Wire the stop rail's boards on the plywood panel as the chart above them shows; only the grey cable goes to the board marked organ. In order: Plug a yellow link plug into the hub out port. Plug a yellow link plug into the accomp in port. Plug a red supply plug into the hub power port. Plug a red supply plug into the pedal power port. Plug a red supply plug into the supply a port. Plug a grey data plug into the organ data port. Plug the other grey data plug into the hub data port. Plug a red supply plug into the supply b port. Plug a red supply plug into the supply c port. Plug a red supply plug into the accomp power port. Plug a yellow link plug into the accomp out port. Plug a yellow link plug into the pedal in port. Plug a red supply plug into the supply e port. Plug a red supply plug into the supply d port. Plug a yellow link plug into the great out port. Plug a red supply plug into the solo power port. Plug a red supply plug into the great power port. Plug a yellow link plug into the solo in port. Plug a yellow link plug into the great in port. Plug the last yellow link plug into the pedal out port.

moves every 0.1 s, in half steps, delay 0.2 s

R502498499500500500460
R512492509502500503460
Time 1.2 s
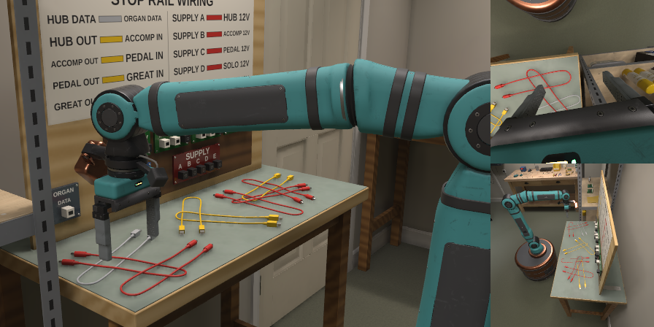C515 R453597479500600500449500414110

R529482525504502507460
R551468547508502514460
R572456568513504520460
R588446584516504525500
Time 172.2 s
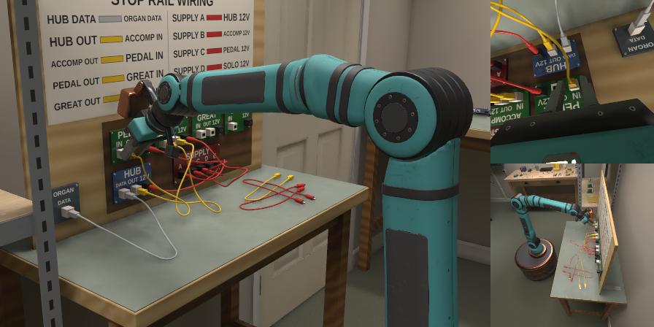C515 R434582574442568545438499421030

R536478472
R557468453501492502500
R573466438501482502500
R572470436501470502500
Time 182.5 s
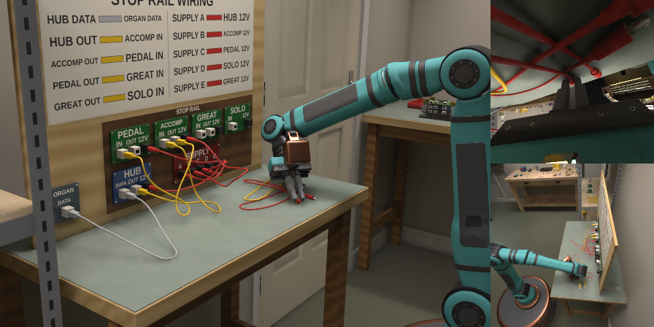C515 R539623614520564426597500526011

R502490499500504500500
R501478498500508500500
R499466496500518500500
R495462495500530500500
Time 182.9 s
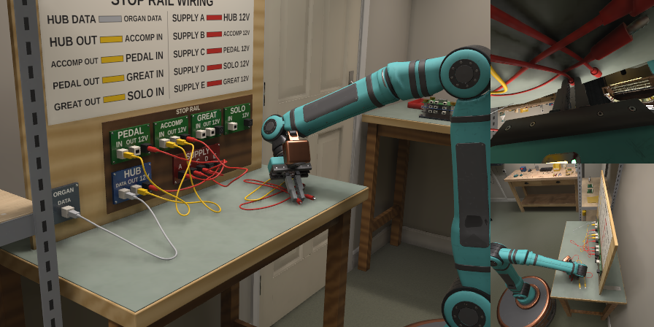C515 R539622614519564426597500525011

R493460494502542500500
R489460494502550500500
R486462496500552500500
R482462499500554500500
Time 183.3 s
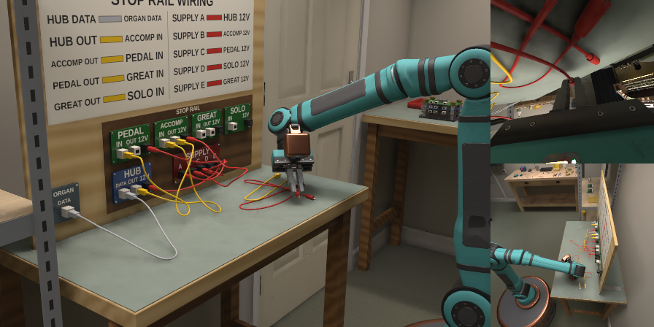C515 R538617613508564424600499510011

R476466504500554502500
R471470508500554502500
R465474511500556502500
R462478513500556500500
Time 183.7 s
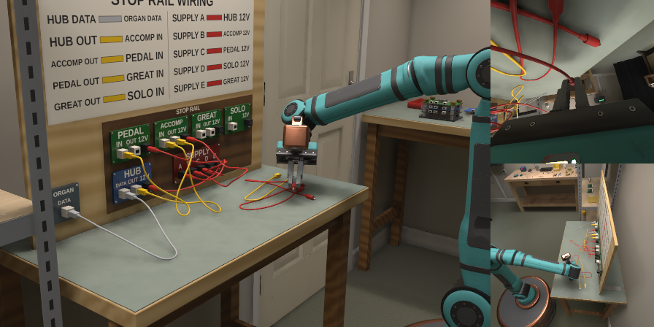C515 R535612614486564425598499481011

R460482514500556500500
R461484515501554502500
R459486517501554502500
R460486518501554502500
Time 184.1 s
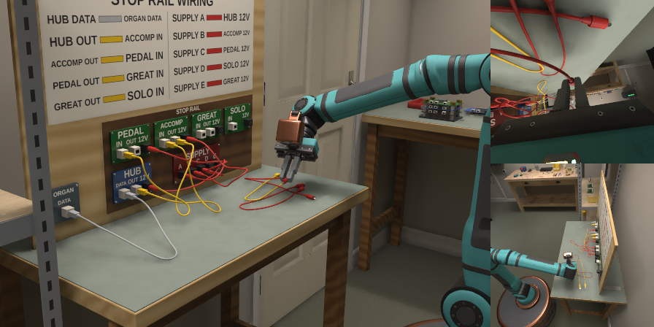C515 R529609616465564432589499454011

R460488519501556502500
R460488521501556502500
R462490521501556501500
R462490522501554501500
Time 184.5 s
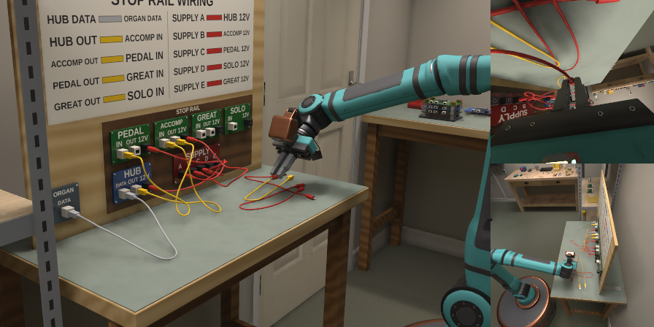C515 R522607619447564445572499430011

R462492524502554501500
R463492525502554501500
R462492524502556501500
R464492522502556501500
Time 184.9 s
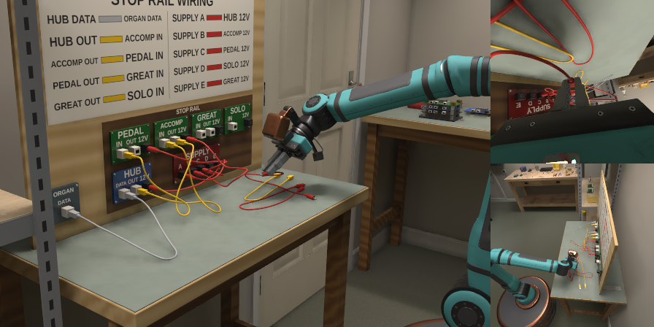C515 R516606622433564462549499413011

R465492522502556501500
R465494524502554501500
R467494525502554500500
R467494525500554500500
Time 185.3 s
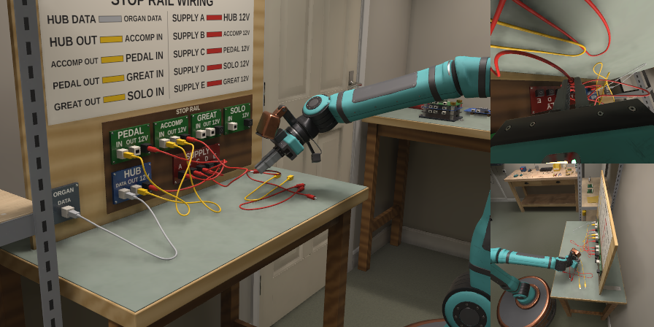C515 R510605626425565483521499402011

R469494525500554500500
R469494523502552502500
R471494523502550502500
R472494521502548502500
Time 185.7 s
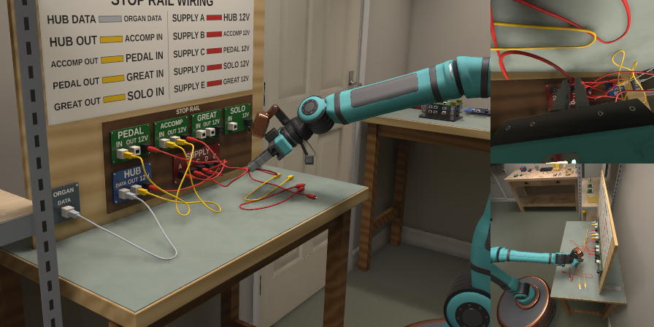C515 R505605630424565505493499400011

R475496521500546502500
R476498520500544502500
R477500520501544502500
R478500521501544502500
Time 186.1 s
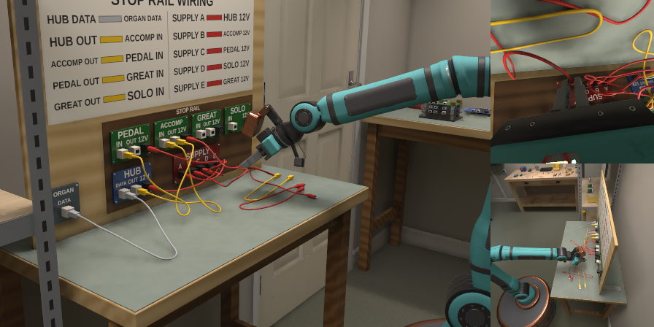C515 R500605634428565524468500405011

R478500520501542502500
R477502521501538502500
R475506521501528502500
R479506519501518502500
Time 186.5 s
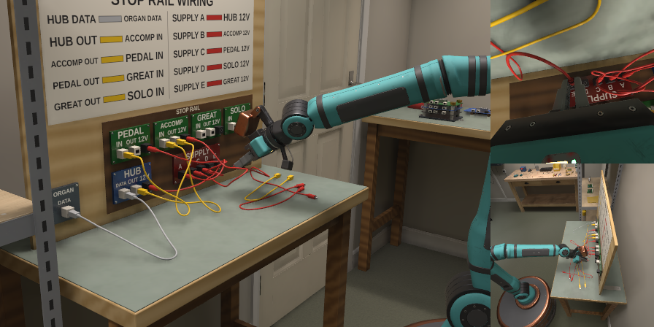C515 R497605637435565540448500415011

R485504513
hold
hold
hold
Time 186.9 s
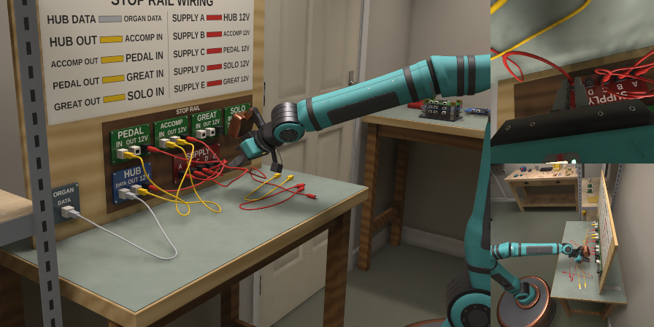C515 R493607639439564546439500420011

hold
R490496507500498500500
R482496516
R477496520
R479498519
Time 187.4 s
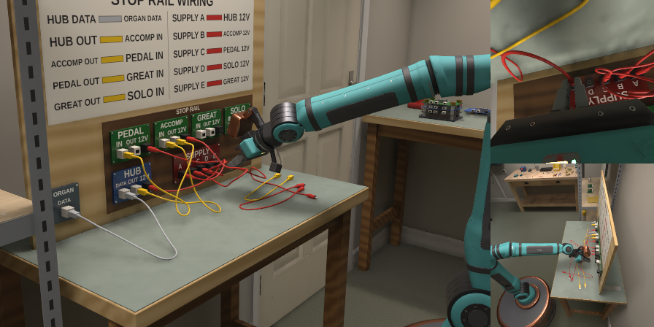C515 R493606640439564546440500420011

R484496515
R486496511
R489496508
R489498508
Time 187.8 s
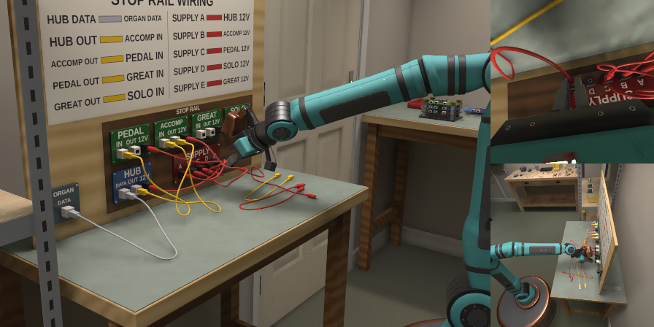C515 R489606643439564546440500420011

R490498507
R489498508
R487498510501500502500
R486498511502498503500
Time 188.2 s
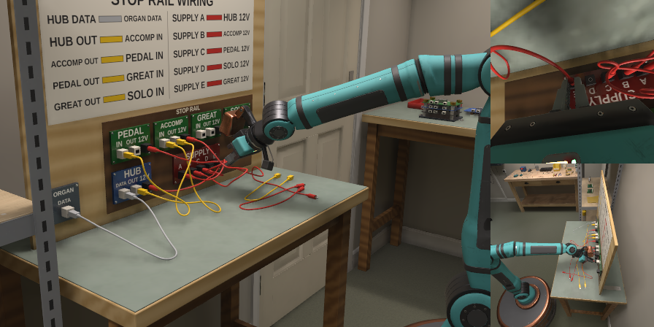C515 R488606644439564546440500420011

R486500511
R489500508
R490498507502500503500
hold
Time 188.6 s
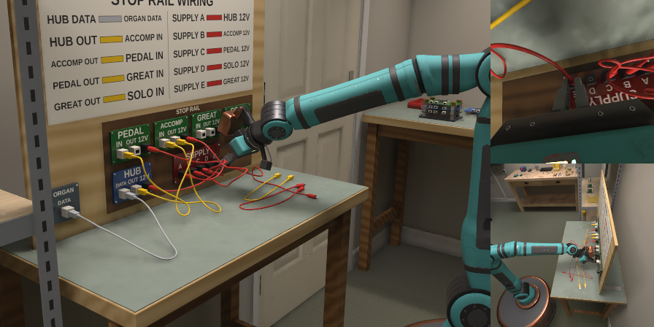C515 R487607645439564546440500420011

R497498502501500502500
R503498498500498500500
R505498496
hold
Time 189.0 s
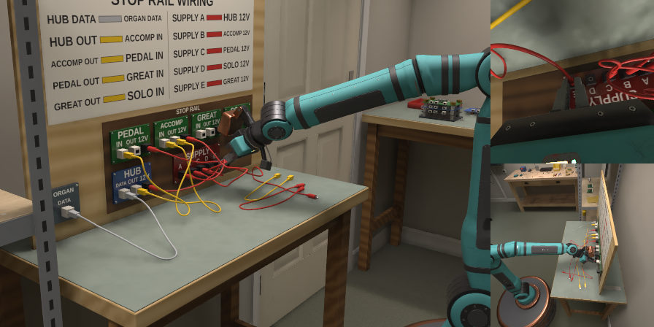C515 R487607645439564546440500420011

hold
hold
hold
R503498498499500498520
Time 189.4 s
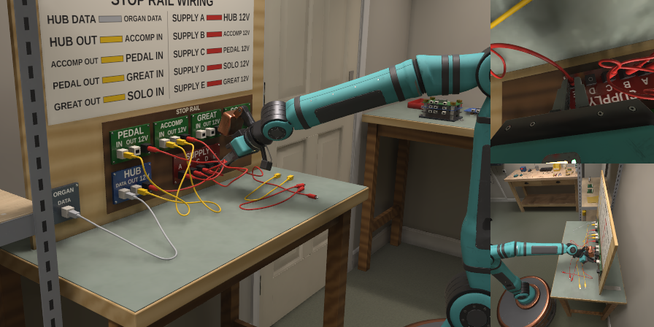C515 R487607645438564546440500420011

hold
R503496498
hold
R503496498
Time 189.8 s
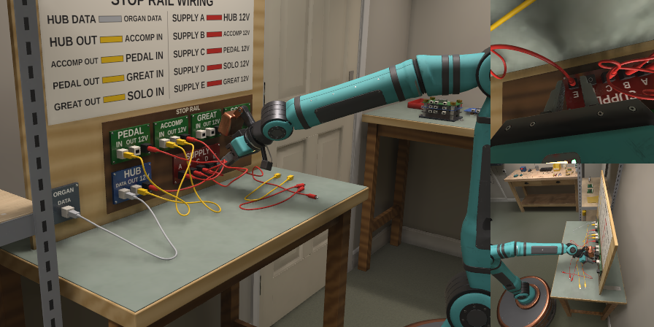C515 R487607644439565546440500420031

R516488491
R533480481501502502500
R550472473501514502500
R561472472500528500500
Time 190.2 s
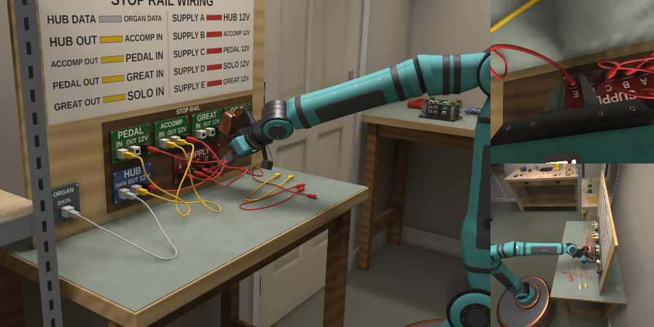C515 R488606644439565546441500420031

R568474473500542500500
R569478477500550500500
R572480480501554501500
R574484482501554501500
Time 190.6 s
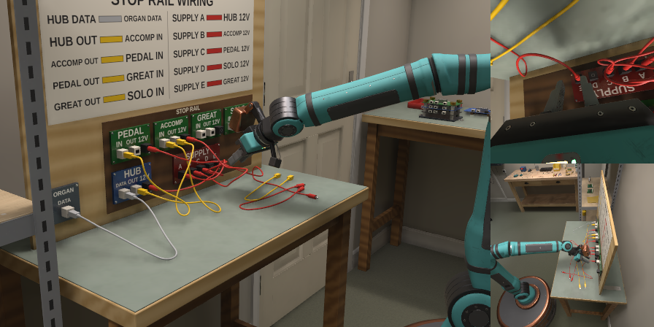C515 R497602640446565554430500429031

R577490488500554500500
R579494492500554500500
R580500495500556500500
R581504499501556498500
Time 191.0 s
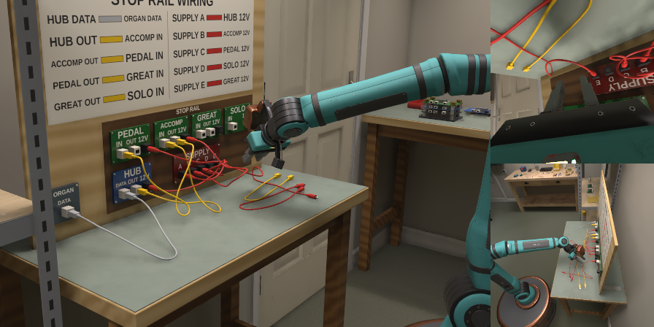C515 R508600637462564567413500451031

R582508502501556498500
R580512506501556498500
R579518506500556498500
R578522508500554498500
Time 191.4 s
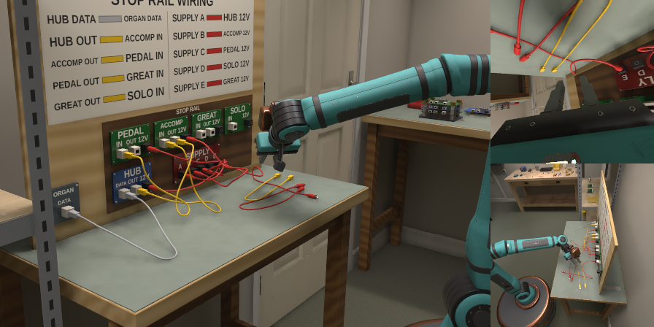C515 R520601637483564575402500478031

R578526506500554498500
R574528506500554500500
R568530506500552500500
R559532506500546498500
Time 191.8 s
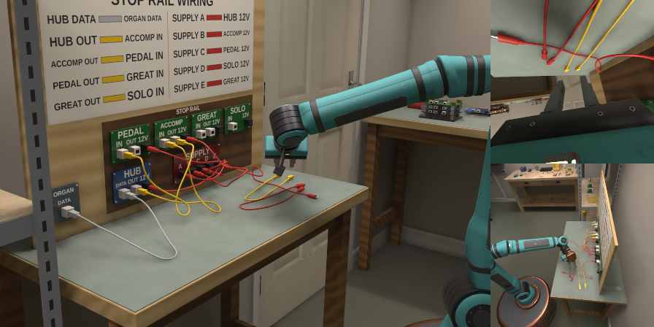C515 R531605638505564577400500507031

R548532506500538498500
R538528503500528498500
R526522503500518500500
R515512501
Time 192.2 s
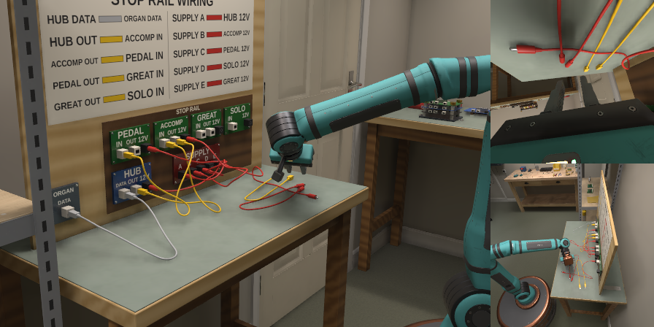C515 R540610639523564573405500530031

hold
hold
hold
hold
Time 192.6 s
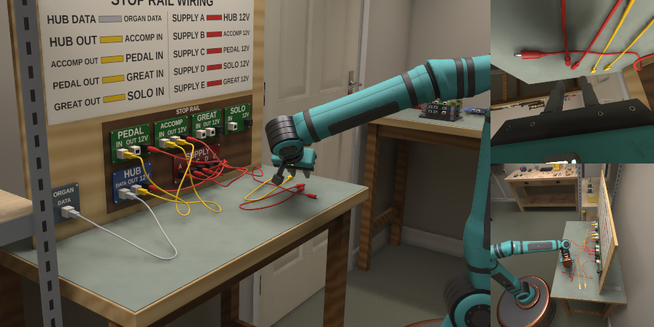C515 R542612639527564572407500536031

hold
R502514499498498501500
R503530501498494501500
R503546501498492501500
R501550502500492500500
R503546501500494500500
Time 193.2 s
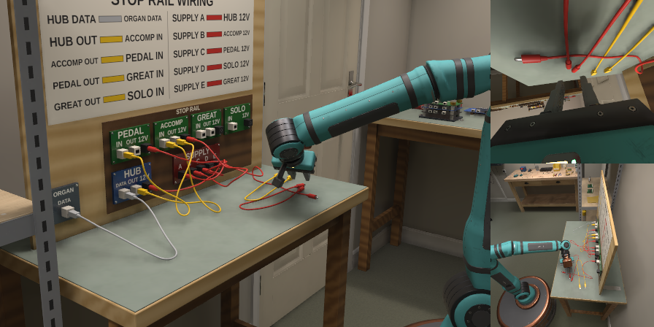C515 R542615639526564572406500534031

R500536500
R502520499
hold
hold
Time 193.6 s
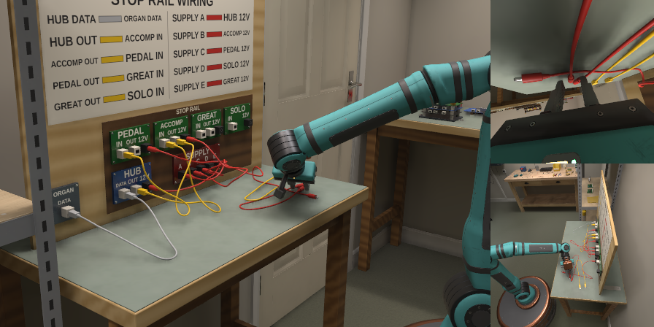C515 R542622640524564573405500531031

hold
hold
R502498499500500500469
hold
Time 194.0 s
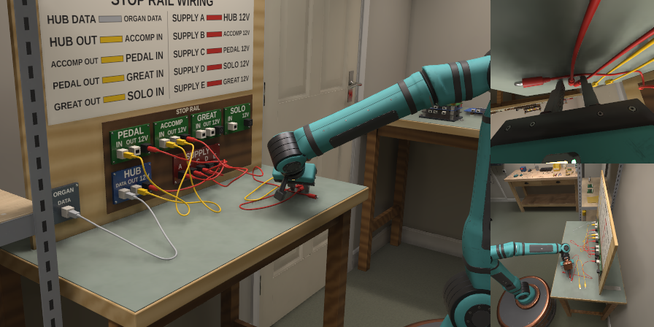C515 R542622640524564573405500531031

hold
hold
R502488499
R502472499500498500500
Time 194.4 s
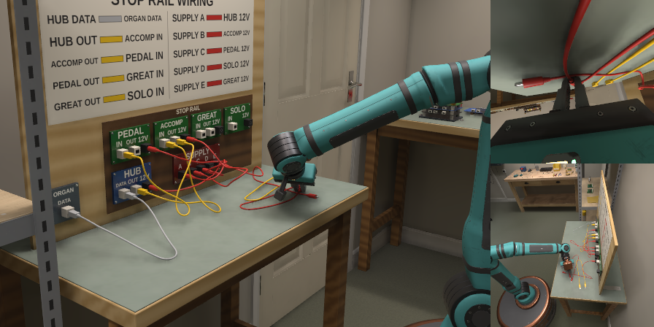C515 R542622640524564573405500531010

R498452494500490500500
R492436488500478500500
R484432476500466500500
R473436464500456500500
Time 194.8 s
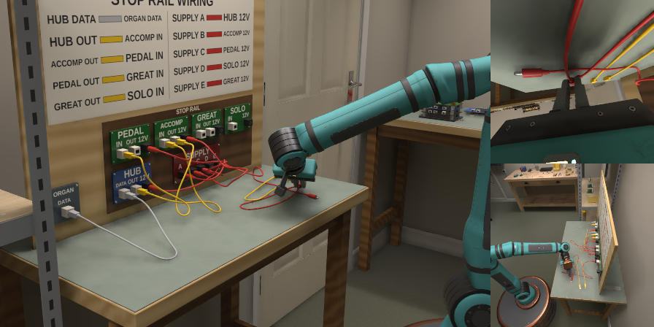C515 R542618639522564573404500529011

R463446455500452500500
R453456449500450500500
R446464445500450502500
R442470444500448502500
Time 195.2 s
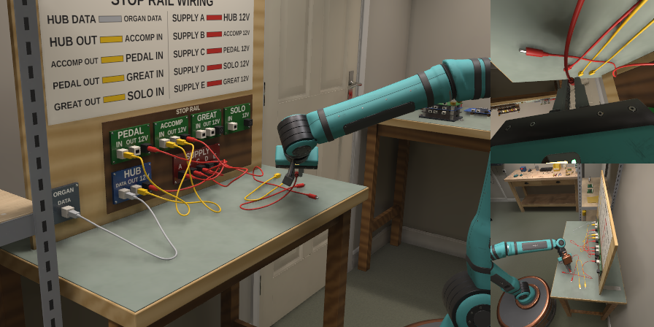C515 R538609634506564576400501507011

R437474444500448502500
R433476448500448500500
R426482455500448500500
R421486467500448502500
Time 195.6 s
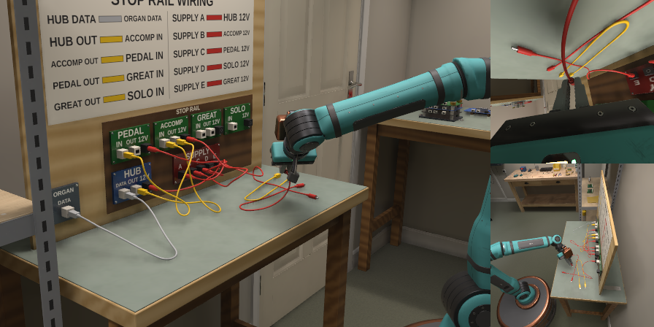C515 R529605626485564575402501480011

R418490481499448502500
R416494495499448502500
R416500509499448502500
R418504521499448502500
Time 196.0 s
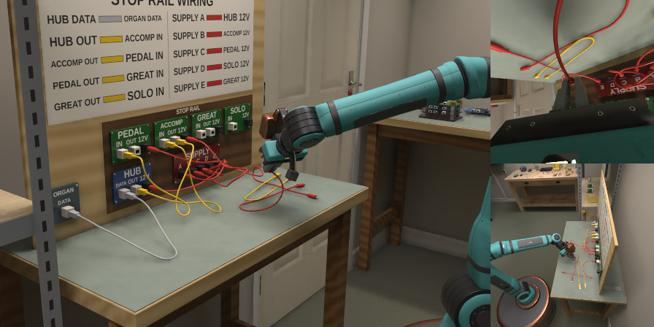C515 R516603621466564569411501455011

R421506527499450502500
R423508532499450502500
R423510537499458502500
R424512543501468501500
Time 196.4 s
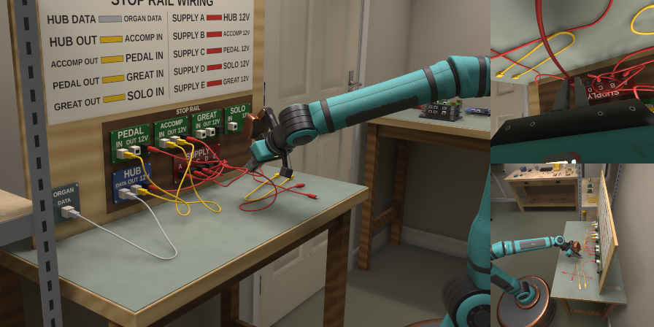C515 R503604623449565556426501432010

R431512543
R444510539
R463506527
R479502516
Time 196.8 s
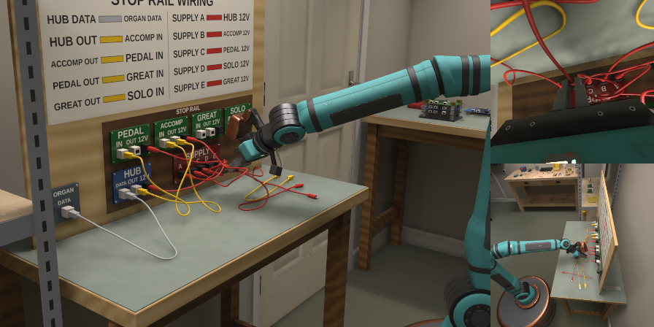C515 R492606629440565547439501421010

hold
R500498503
hold
hold
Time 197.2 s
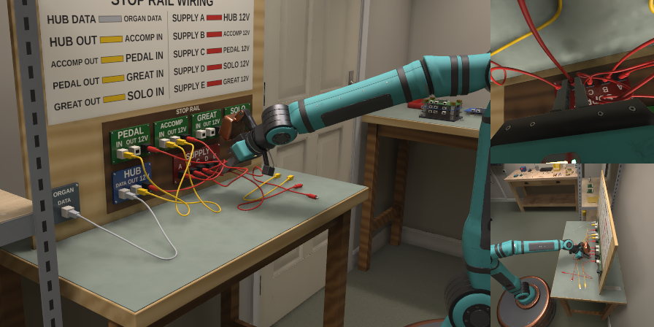C515 R488607632439564547439501421010

hold
R492498506
R483496513
R476498518
R478498517
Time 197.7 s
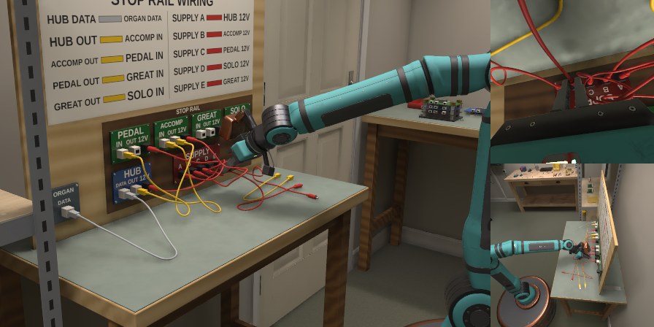C515 R488607632439564547439501421010

R483498513
R486496511
R487496510
R489496509
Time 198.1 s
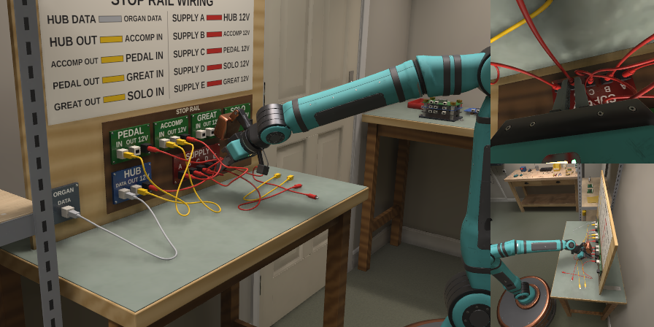C515 R484607635440564547439501421010

R490498510
R490498510
R487500510
R486500511501500504500
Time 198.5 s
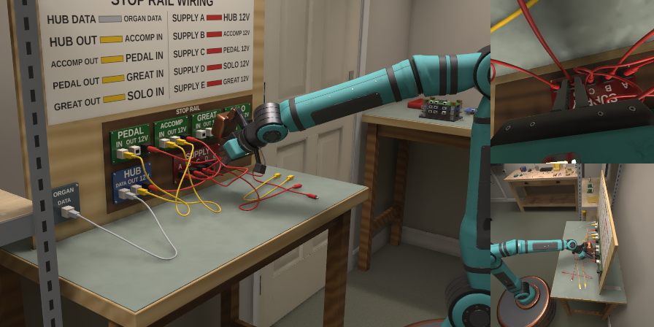C515 R483606636440565547439501421010

R484502512
R484502512
R486502511504498505500
R491500507
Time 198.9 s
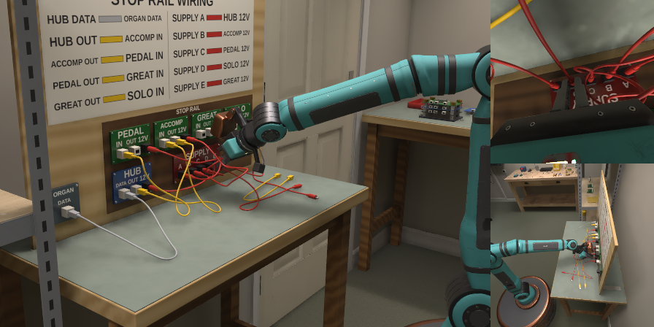C515 R482606637440565547439500421010

R497500502501500502500
R503498498500500500500
R505498496
hold
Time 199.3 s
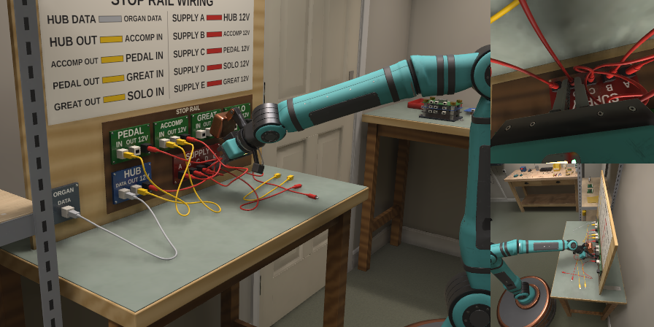C515 R481606637439564547439500421011

hold
R503498498499500498500
hold
hold
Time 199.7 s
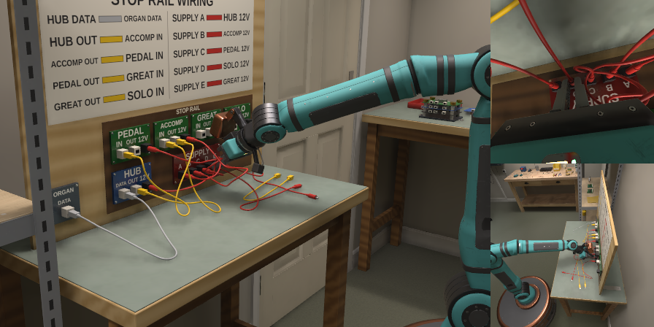C515 R481607637439564547439500421011

hold
R503498498500500500521
hold
hold
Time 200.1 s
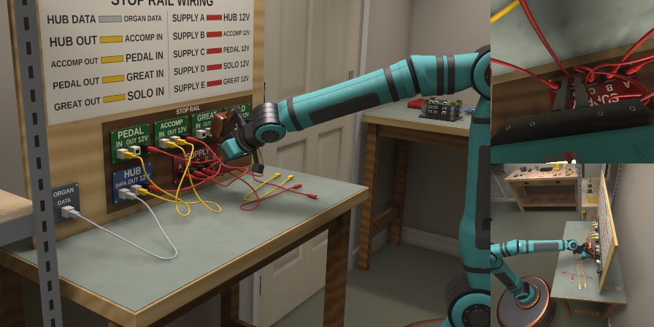C515 R481606637439564547439500421011

hold
R506496498
R520488490
R541478481500502500500
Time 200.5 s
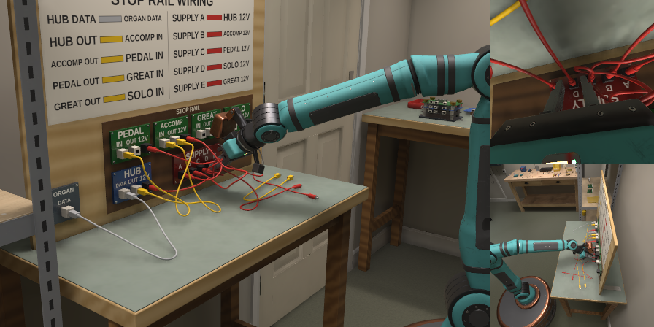C515 R482607637439564547439500421031

R573468474499514498500
R603464476498530497500
R624470496496542495500
R633478520495550494500
